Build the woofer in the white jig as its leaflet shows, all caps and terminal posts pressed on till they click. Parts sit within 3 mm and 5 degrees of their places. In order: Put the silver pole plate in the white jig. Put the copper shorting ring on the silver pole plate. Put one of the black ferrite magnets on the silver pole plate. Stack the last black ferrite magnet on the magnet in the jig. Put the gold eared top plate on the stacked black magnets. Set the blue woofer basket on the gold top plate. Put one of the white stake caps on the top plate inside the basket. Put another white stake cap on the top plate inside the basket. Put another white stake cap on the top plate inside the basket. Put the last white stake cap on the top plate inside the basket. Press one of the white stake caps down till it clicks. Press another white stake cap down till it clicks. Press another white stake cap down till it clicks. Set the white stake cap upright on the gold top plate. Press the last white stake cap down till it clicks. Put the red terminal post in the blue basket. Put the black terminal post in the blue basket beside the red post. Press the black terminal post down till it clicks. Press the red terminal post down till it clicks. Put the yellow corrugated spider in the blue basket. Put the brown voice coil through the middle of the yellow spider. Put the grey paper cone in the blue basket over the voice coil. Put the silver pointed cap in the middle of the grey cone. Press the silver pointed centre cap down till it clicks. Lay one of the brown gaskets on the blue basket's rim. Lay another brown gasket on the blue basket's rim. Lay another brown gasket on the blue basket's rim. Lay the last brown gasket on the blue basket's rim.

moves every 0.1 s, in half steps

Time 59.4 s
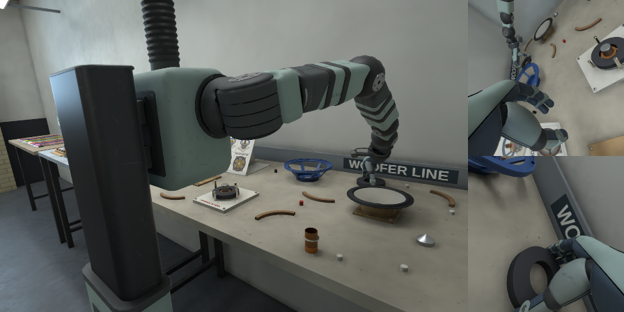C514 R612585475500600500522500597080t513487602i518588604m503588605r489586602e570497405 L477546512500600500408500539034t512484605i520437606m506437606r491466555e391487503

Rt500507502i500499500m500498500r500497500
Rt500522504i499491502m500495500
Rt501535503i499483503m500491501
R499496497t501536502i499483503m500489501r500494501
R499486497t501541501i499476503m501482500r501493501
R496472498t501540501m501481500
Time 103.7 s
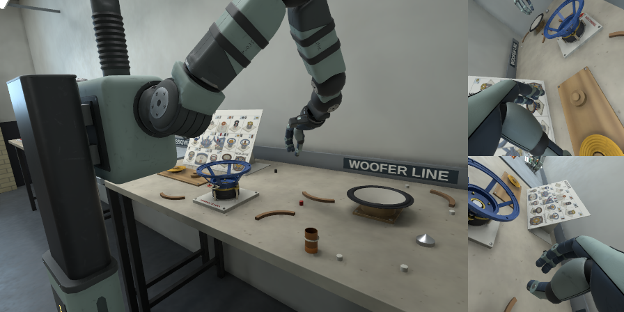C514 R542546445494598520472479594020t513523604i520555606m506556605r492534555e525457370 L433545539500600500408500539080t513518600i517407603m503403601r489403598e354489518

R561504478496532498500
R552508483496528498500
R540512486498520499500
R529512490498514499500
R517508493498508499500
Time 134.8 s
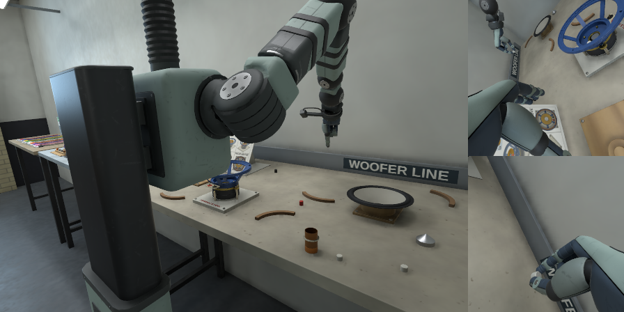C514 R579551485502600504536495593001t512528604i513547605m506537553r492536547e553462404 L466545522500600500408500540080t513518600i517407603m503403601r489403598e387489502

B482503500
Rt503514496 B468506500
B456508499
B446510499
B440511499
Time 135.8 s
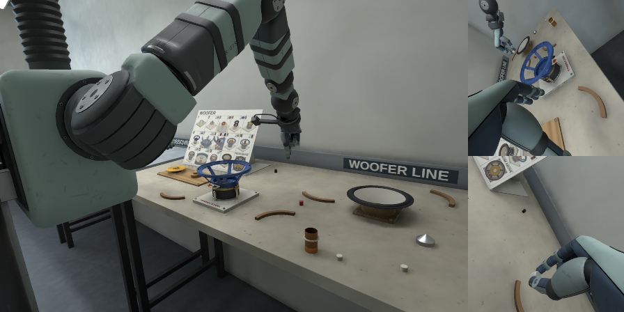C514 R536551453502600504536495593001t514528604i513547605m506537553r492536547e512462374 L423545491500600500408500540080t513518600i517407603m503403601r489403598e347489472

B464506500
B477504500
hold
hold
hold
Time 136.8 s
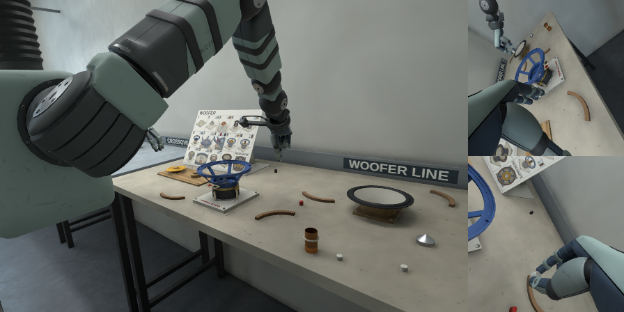C514 R529551448502600504536495593001t514528604i513547605m506537553r492536547e503462367 L417545486500600500408500540080t513518600i517407603m503403601r489403598e338489465

hold
hold
hold
R476488504500492500500
R453480515500486500500
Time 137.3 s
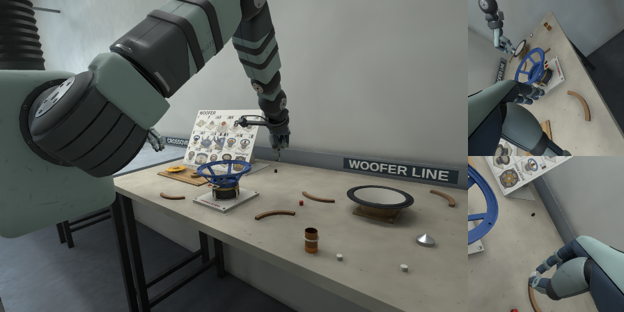C514 R527550449502600504533495594001t514528604i513547605m506537553r492536547e503462367 L418545486500600500408500540080t513518600i517407603m503403601r489403598e338489465

R431482524500478500500
R416492531500472500500
R405502536500470500500
R401508539502468501500
R403516536502468501500
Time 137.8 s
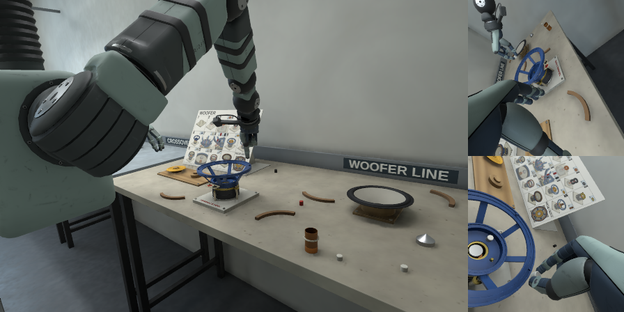C514 R504550459500600505508495600001t514528604i513547605m506537553r492536547e497460373 L417545486500600500408500540080t513518600i517407603m503403601r489403598e338489465

R412524531502472501500
R444544520500482500500
R476560508500492500500
R496560498t500514495i502487495
R502546496
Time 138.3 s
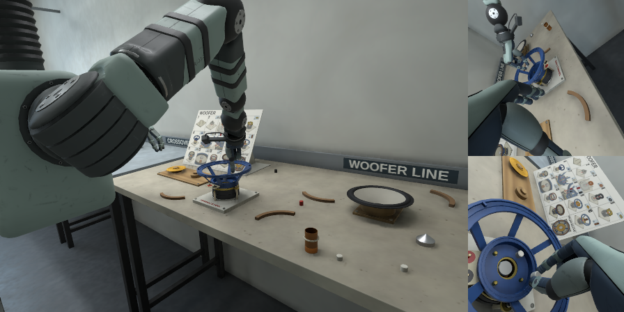C514 R493563462500600505497495600001t513528604i513547605m506537553r492536547e495467382 L418545486500600500408500540080t513518600i517407603m503403601r489403598e338489466

R502524496
hold
hold
R499498497
R499500497
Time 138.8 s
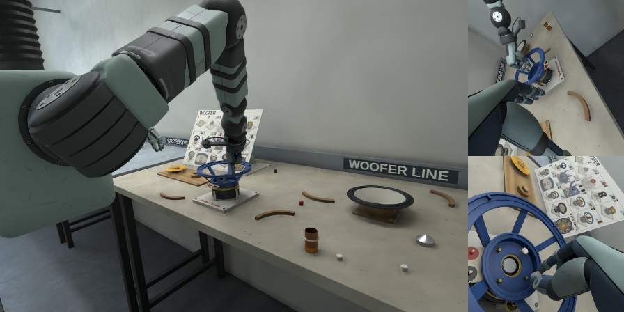C514 R493565462500600505497495600001t512529604i513547605m506537553r492536547e495469383 L417545486500600500408500540080t513518600i517407603m503403601r489403598e338489465

R500510500
R498518504499502502500
R500520504t503513495
R499518502
hold
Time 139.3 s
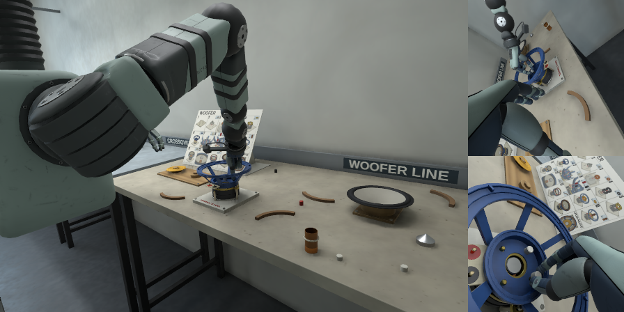C514 R493569464499600504498496600001t513529604i513547605m506537553r492536547e496473385 L417545486500600500408500540080t513518600i517407603m503403601r489403598e338489465

hold
R500498496
hold
hold
R502500496501500498500
hold
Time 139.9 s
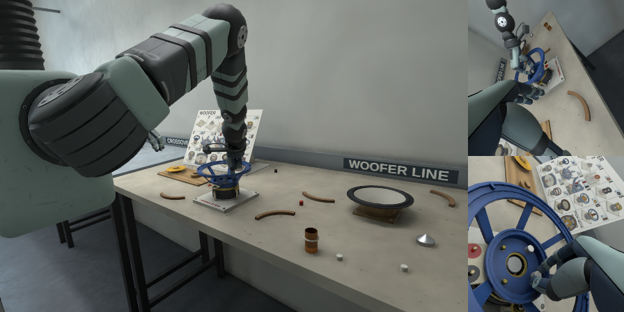C514 R493569463500600505498495600001t513529604i513547605m506537553r492536547e496473385 L417545486500600500408500540080t513518600i517407603m503403601r489403598e338489465

R502502496
hold
R502502496
R501502498
R499502497
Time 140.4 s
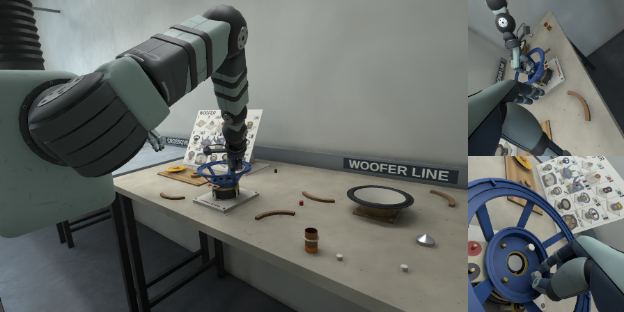C514 R494570464500600505498495600001t513529604i513547605m506537553r492536547e496473385 L417545486500600500408500540080t513518600i517407603m503403601r489403598e338489465

R499504497498500499500
hold
R500502496500500500500
R500502496
hold
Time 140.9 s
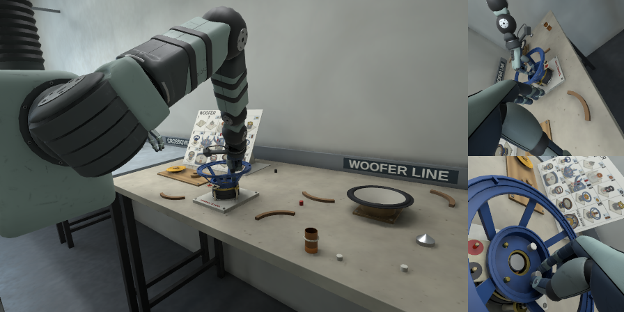C514 R493571463500600504498496600001t513529604i513547606m506537553r492536547e496474386 L417545486500600500408500540080t513518600i517407603m503403601r489403598e338489465

hold
Rt501510497i502489496
Rt500503499i500496499
Rt500499500i500501500
hold
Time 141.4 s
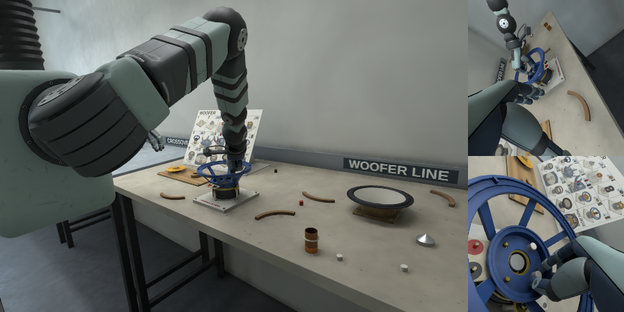C514 R493571463500600504498496600003t513527604i513549606m506537553r492536547e496474386 L417545486500600500408500540080t513518600i517407603m503403601r489403598e338489465

Rt500499500i500501500
hold
Rt500497500i499503500
Rt500494500i499508499m500499502r500499502
Rt500494500m500500504r500498505
Rt500493501i500504500m500498505r500498505
Rt499494501m500500506r500499505
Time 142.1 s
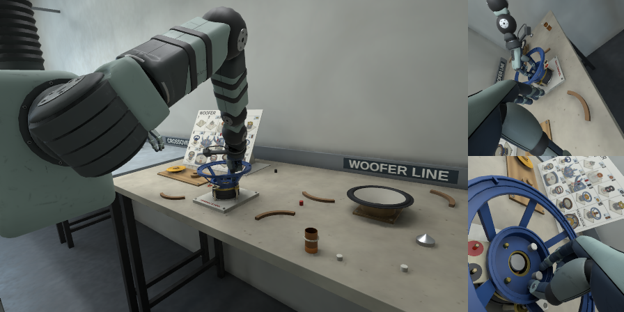C514 R493571463500600504498496600011t514522604i513556605m506537556r492534551e496474386 L417545486500600500408500540080t513518600i517407603m503403601r489403598e338489465

Ri500501501r500500504
R499500497i500501500m499501504r500500503
R497500496t498497500r500500502
R495498496
R495496496m500500501
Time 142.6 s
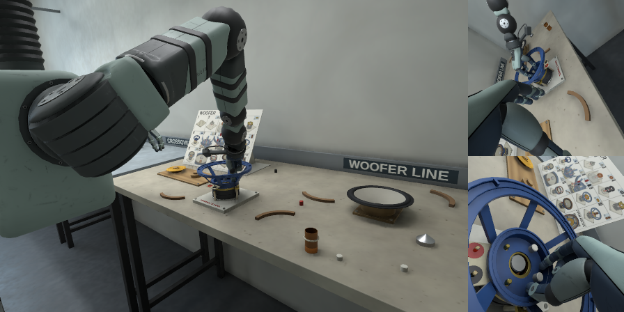C514 R493571463500600504498496600015t513519604i513557605m505537561r492534555e495474386 L417545486500600500408500540080t513518600i517407603m503403601r489403598e338489465

R497492496
R497480496t499499500i500499500
R499464497t500501500
R499446497t501503500
R500434496i500501500
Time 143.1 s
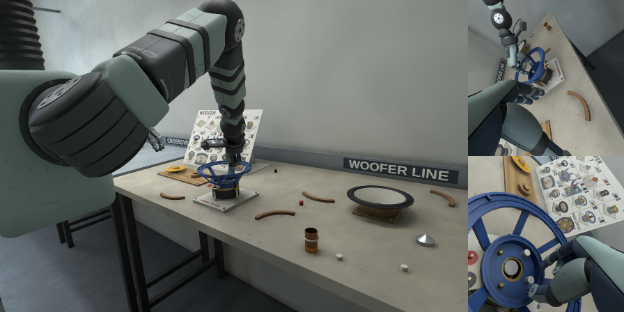C514 R493564463500600504498496600015t512518604i513556605m505537562r492534555e494469384 L417545486500600500408500540080t513518600i517407603m503403601r489403598e338489465

R509426482
R521428461
R538452434t500501500e526464437
R555482413
R563502401
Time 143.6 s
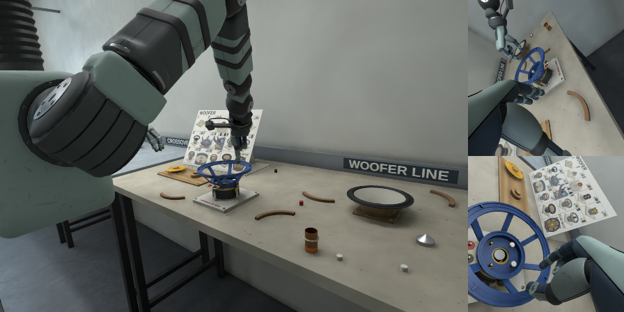C514 R500551452500600504498496600013t513521604i513557605m505537562r492534555e498459370 L417545486500600500408500540080t513518600i517407603m503403601r489403598e338489465

R564510400
R561516401
R560518402
R560520402
R560522402
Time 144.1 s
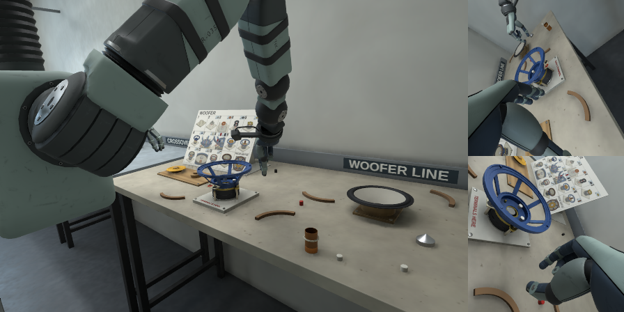C514 R516555426500600505497495600013t513521604i513557605m505537562r492534555e508458350 L417545486500600500408500540080t513518600i517407603m503403601r489403598e338489465

R560526402
R559528404
R557528403
R557530403
R559532404
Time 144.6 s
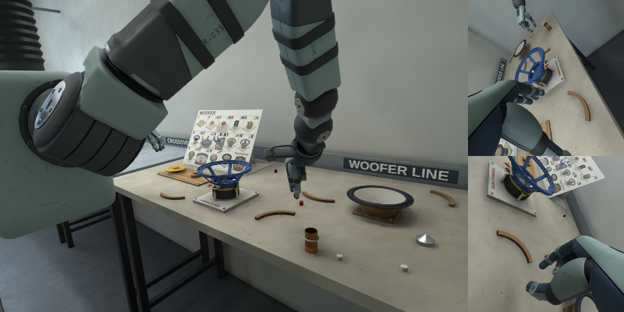C514 R532562402500600505497495600013t513521604i513557605m505537562r492534555e515463332 L418545486500600500408500540080t513518600i517407603m503403601r489403598e338489465

R558534406
R555538409e520538445
R552540414500498500500
R546540422
R537538436
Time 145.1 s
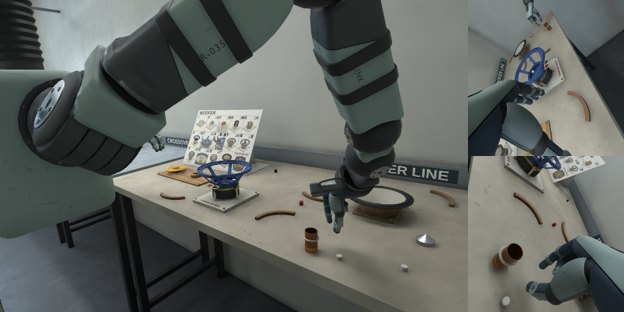C514 R547572379499600505497495600013t513521604i513557605m505537562r492534555e519472319 L418545486500600500408500540080t513518600i517407603m503403601r489403598e338489466

R526536455
R516532472
R507520486
hold
hold
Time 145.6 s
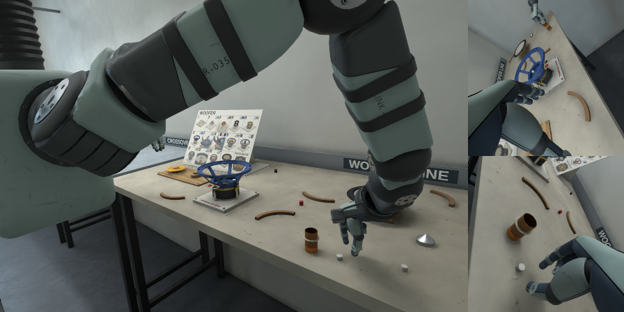C514 R551579373499600505497495600013t513521604i513557605m505537562r492534555e522478317 L418545486500600500408500540080t513518600i517407603m503403601r489403598e338489466

hold
hold
hold
R496498503
hold
hold
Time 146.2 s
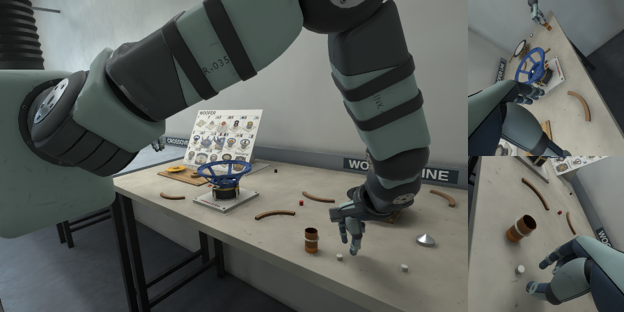C514 R551579373500600505497495600013t513521604i513557605m505537562r492534555e522477317 L418545486500600500408500540080t513518600i517407603m503403601r489403598e338489466

hold
R496500498
R494504499
R493506501
R490506502501500498500
R490506502
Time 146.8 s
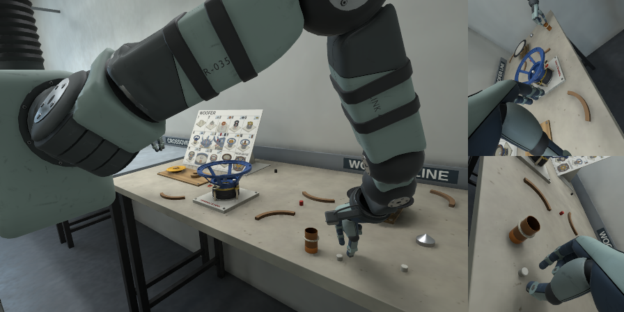C514 R549580374500600505497495600013t513521604i513557605m505537562r492534555e522478317 L418545486500600500408500540080t513518600i517407603m503403601r489403598e338489466

R491506500
R491506500
R491506500
R491506500
R493508501
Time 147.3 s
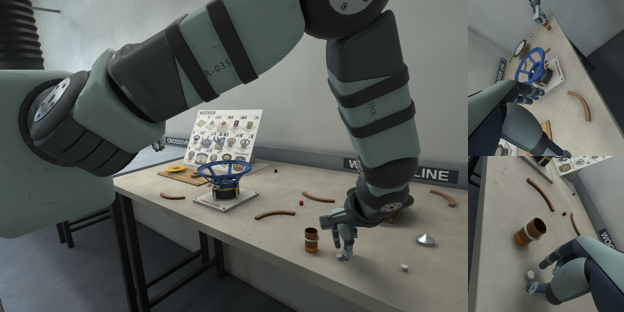C514 R547582374500600505497495600013t513521604i513557605m505537562r492534555e522478318 L418545486500600500408500540080t513518600i517407603m503403601r489403598e338489466

R495508502
R496508500
R496508498
R498508499
R500506500
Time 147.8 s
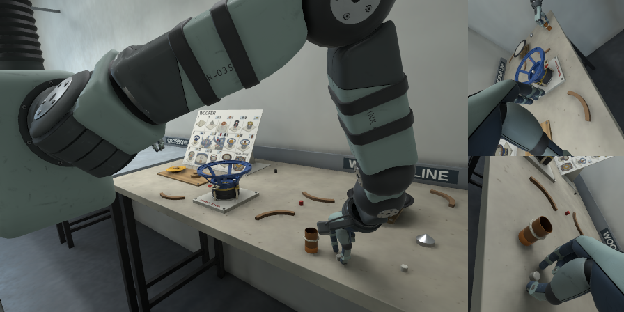C514 R547584375500600505497495600013t513521604i513557605m505537562r492534555e523480318 L418545486500600500408500540080t513518600i517407603m503403601r489403598e338489466

R499506497
R499506497
R499498497
hold
hold
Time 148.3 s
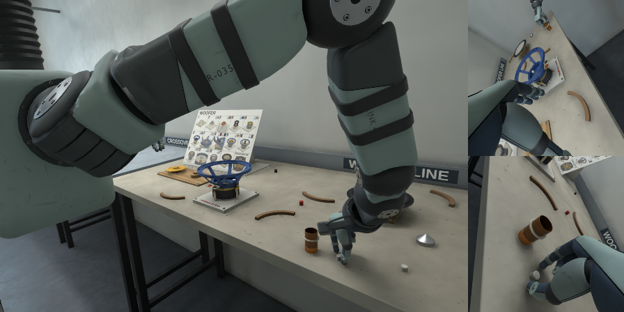C514 R547585375500600505497495600013t513521604i513557605m505537562r492534555e523480318 L418545486500600500408500540080t513518600i517407603m503403601r489403598e338489466

hold
hold
hold
R495498496
R495500496t500502500i500498500
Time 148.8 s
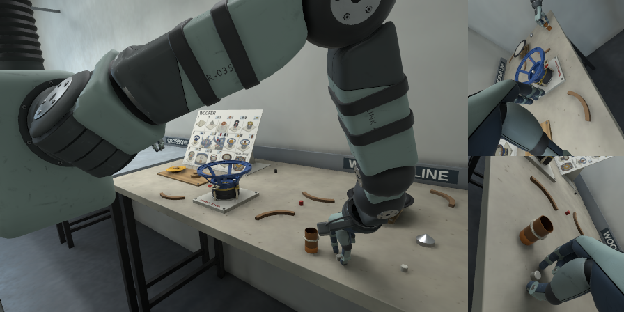C514 R547585374500600505497495600013t513521604i513557605m505537562r492534555e523480318 L418545486500600500408500540080t513518600i517407603m503403601r489403598e338489466

R495500496t500505500i500495500
Ri500495500
Rt500505500i500494500
Rt500504500i500494500
Rt500504500i501494500
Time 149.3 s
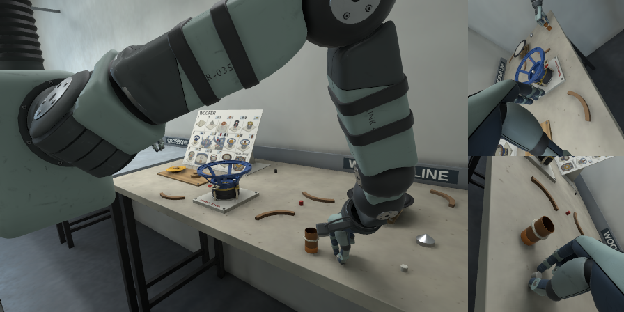C514 R546585374500600505497495600004t513527605i513550606m505537562r492534555e523480318 L418545486500600500408500540080t513518600i517407603m503403601r489403598e338489466

Rt500505500i501494500
Rt500502499i501497499
Rt500508498i501492497m500500499r500500499
Rt501513495i502487494m500500497r500500497
R501496498t501515495i502486494
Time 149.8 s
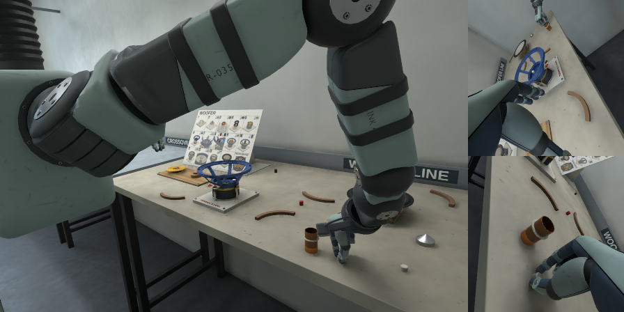C514 R546585374500600505497495600001t512528604i514546605m505537560r492534553e523480318 L418545486500600500408500540080t513518600i517407603m503403601r489403598e338489466

R499484497t502513496i502488496m500500497
R498468499t502508498i501493498m500500497r500500498
R494452504t502507498i501494498r500500498
R489438510m500500497r500500498
R479426525t502507498r500501498
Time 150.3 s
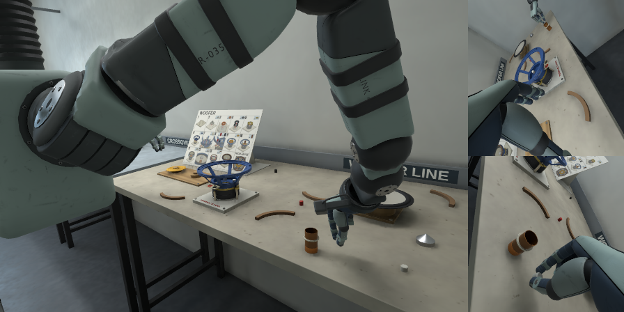C514 R545574375500600505497495600001t512528604i514547605m505537556r492534550e520473317 L418545486500600500408500540080t513518600i517407603m503403601r489403598e338489466

R468422540
R455426556
R447434570
R440444578
R436454582
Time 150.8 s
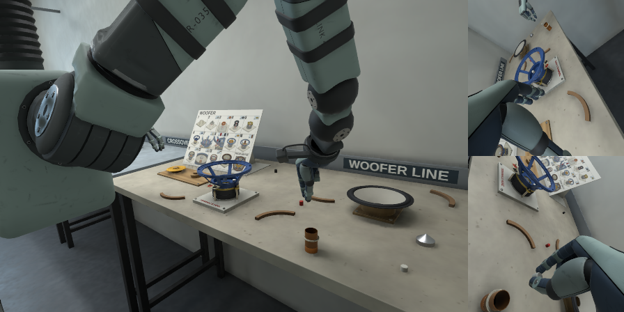C514 R532557392500600505497495600001t513528604i514547605m505537555r492535549e511459324 L418545486500600500408500540080t513518600i517407603m503403601r489403598e338489466

R434464586e483474549
R434472586501502503500
R432476587
R432480587
R431484589
